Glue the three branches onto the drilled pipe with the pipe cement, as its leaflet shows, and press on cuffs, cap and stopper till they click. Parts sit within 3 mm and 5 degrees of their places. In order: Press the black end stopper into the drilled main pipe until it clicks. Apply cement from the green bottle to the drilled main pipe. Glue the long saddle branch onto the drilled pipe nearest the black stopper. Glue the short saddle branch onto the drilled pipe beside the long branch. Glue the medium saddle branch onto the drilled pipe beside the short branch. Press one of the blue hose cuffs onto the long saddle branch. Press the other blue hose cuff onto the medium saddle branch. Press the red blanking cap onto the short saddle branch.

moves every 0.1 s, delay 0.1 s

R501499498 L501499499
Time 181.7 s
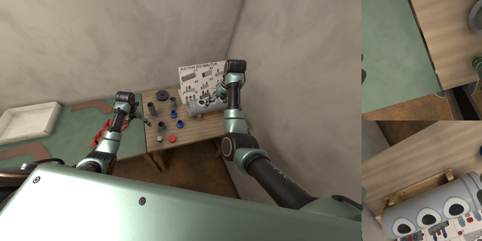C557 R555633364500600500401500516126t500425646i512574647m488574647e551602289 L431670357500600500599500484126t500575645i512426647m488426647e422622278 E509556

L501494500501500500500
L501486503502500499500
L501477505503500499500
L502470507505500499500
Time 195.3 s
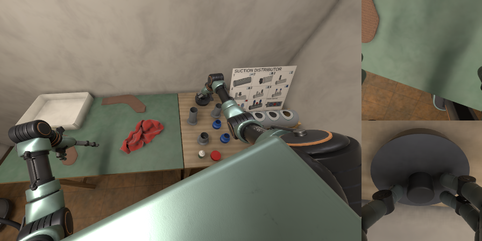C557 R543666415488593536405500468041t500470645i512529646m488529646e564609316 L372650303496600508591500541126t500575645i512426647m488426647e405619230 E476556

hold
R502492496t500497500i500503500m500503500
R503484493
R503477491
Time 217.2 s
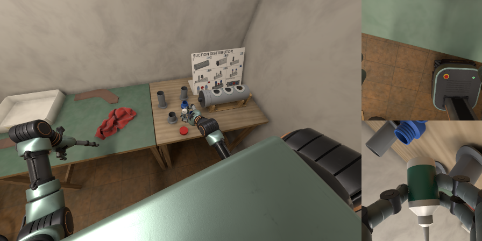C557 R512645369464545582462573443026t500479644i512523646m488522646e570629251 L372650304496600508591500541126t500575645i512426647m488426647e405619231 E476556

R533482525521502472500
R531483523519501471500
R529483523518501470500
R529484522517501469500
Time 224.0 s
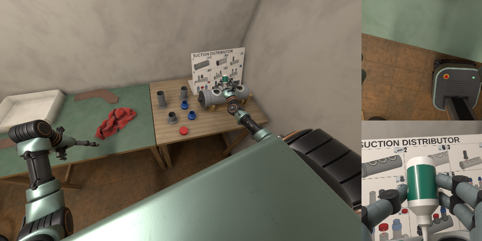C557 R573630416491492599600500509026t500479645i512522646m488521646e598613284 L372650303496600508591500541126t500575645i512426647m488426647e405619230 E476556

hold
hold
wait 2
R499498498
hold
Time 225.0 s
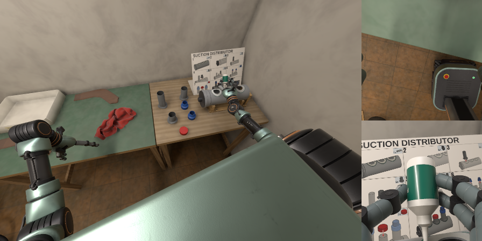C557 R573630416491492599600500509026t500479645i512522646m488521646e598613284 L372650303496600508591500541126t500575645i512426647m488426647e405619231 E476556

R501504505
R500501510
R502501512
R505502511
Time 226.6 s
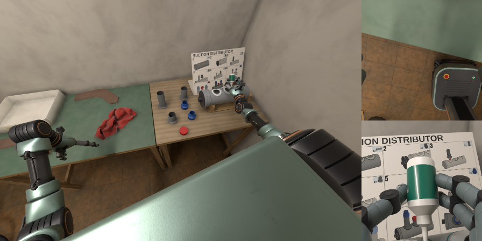C557 R586632420491492599600500509026t500478645i512522646m488521646e602609287 L372650303496600508591500541126t500575645i512426647m488426647e405619230 E476556

R500500486
R498501486
R495501487
R492501489
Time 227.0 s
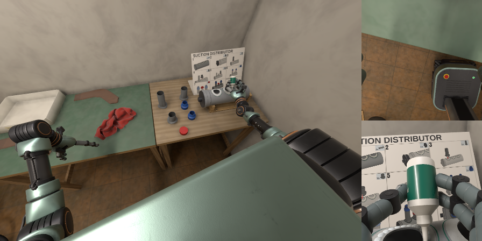C557 R586632414491492599600500509026t500479645i512522646m488521646e605608283 L372650303496600508591500541126t500575645i512426647m488426647e405619231 E476556

R491502490
R489501492
R488499494
R487498497
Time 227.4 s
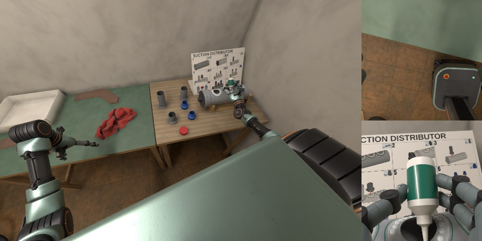C557 R581633411491492599600500509026t500479645i512522646m488521646e604610281 L372650303496600508591500541126t500575645i512426647m488426647e405619231 E476556

R487497500
R487495502
R489495505
R490496507
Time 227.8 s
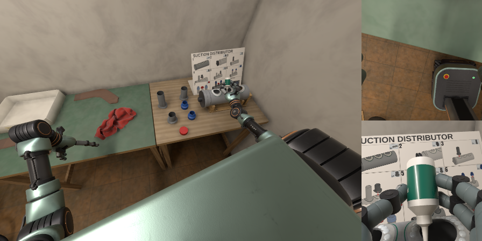C557 R576632413491492599600500509026t500479645i512522646m488521646e601612281 L372650303496600508591500541126t500575645i512426647m488426647e405619231 E476556

R492497508
R494497510
R497498511
R500499510
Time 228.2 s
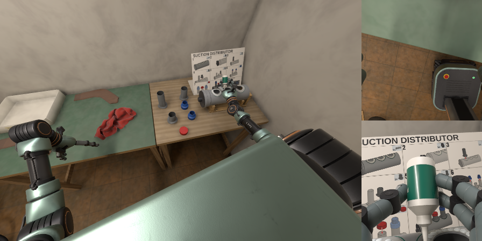C557 R573632417491492599600500509026t500479645i512522646m488521646e597614285 L372650303496600508591500541126t500575645i512426647m488426647e405619231 E476556

R504496506
R509493502
R523494501
R536496501
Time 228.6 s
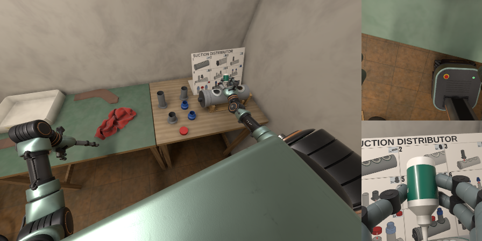C557 R578630420491492599600500509026t500478645i512522646m488521646e599612287 L372650303496600508591500541126t500575645i512426647m488426647e405619230 E476556

R538497502
R532498502
R523498501
R513498500i500473488
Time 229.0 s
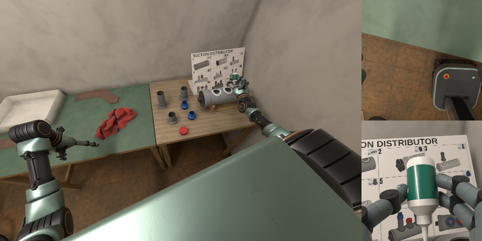C557 R592630421491492599600500509026t500478645i512522646m488521646e604606288 L372650303496600508591500541126t500575645i512426647m488426647e404619230 E476556

R506498499
hold
hold
hold
R500502499
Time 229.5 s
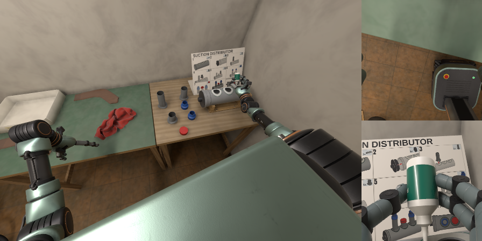C557 R594630421491492599600500509026t500478645i512522646m488521646e605606289 L372650303496600508591500541126t500575645i512426647m488426647e405619231 E476556

R500505500
R500504504
R501501509
R502500511
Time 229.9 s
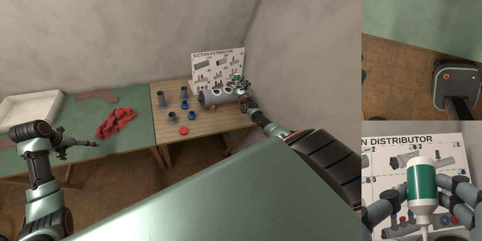C557 R594632423491492599600500509026t500478645i512522646m488520646e601608291 L372650303496600508591500541126t500575645i512426647m488426647e405619231 E476556

R504501511
R507502509
R509502507
R510500505
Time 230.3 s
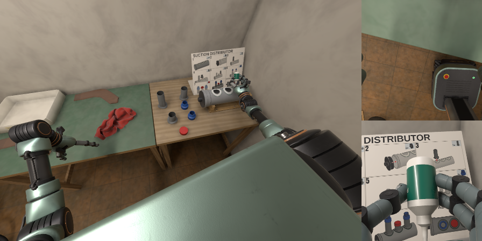C557 R597633428491492599600500509026t500478645i512522646m488520646e597608296 L372650303496600508591500541126t500575645i512426647m488426647e405619230 E476556

R511499503
R512498500
R513497498
R513496495
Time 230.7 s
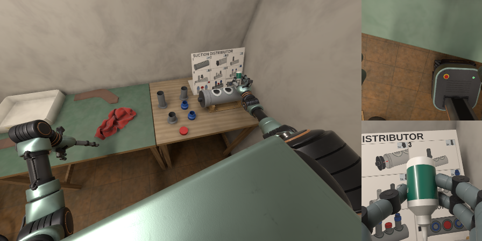C557 R602633429491492599600500509026t500478645i512522646m488520646e597606298 L372650303496600508591500541126t500575645i512426647m488426647e405619230 E476556

R512495492
R509495490
R508496488
R505497487
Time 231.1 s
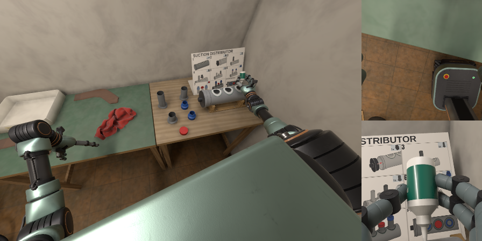C557 R606632426491492599600500509026t500478645i512522646m488520646e602604295 L372650303496600508591500541126t500575645i512426647m488426647e405619230 E476556

R503498486
R500499486
R497501486
R495502487
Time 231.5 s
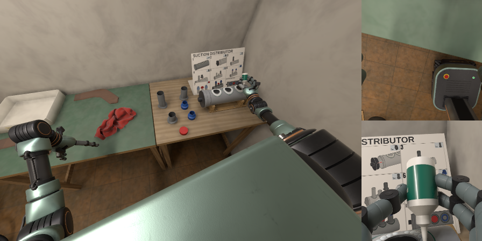C557 R607632421491492599600500509026t500478645i512522646m488520646e606603290 L372650303496600508591500541126t500575645i512426647m488426647e405619231 E476556

R493501488
R491503489
R489502490
R488501493
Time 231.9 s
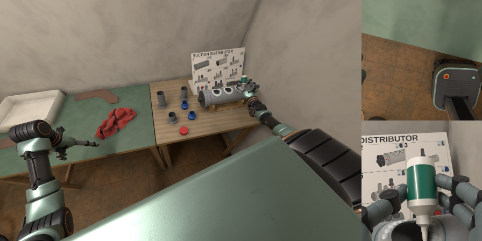C557 R604633417491492599600500509026t500478645i512522646m488520646e608603286 L372650303496600508591500541126t500575645i512426647m488426647e405619231 E476556

R487498497
R486496500
R486495502
R488495505
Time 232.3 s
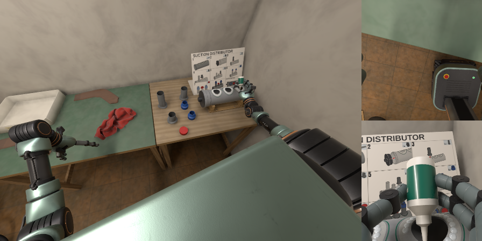C557 R599633416491492599600500509026t500478645i512522646m488520646e607605286 L372650303496600508591500541126t500575645i512426647m488426647e405619231 E476556

R490495507
R492496509
R494497510
R497499510
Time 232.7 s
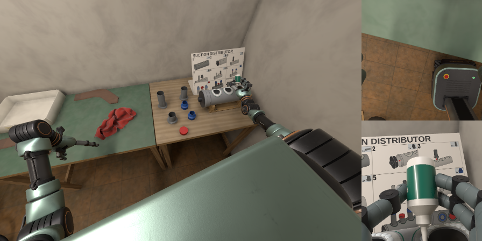C557 R595632420491492599600500509026t500478645i512522646m488520646e604607289 L372650303496600508591500541126t500575645i512426647m488426647e405619231 E476556

R499499510m500479492
R500495506
R500492501
R500493498
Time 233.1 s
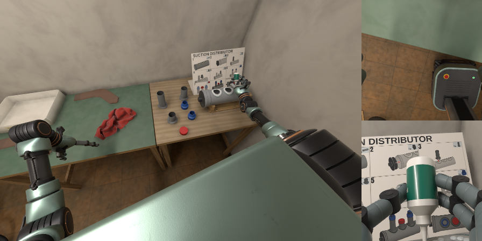C557 R594631424491492599600500509026t500478645i512522646m488520646e602607291 L372650303496600508591500541126t500575645i512426647m488426647e405619230 E476556

hold
hold
hold
R500490499
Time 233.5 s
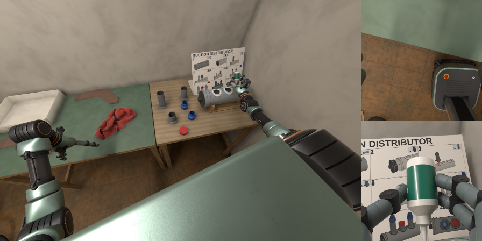C557 R594630424491492599600500509026t500478645i512522646m488520646e602607291 L372650303496600508591500541126t500575645i512426647m488426647e405619231 E476556

R498483498501500501500
R485483491502500509500
R470488482502499518500
R461495475502500526500
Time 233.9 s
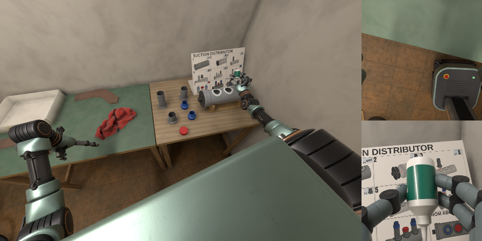C557 R589625421492490599599510509026t500478645i512522646m488520646e605606287 L372649303496600508591500541126t500575645i512426647m488426647e404619230 E476556

R458501471502501531500
R459504469500502533500
R461504468498502534500
R464504469496502533500
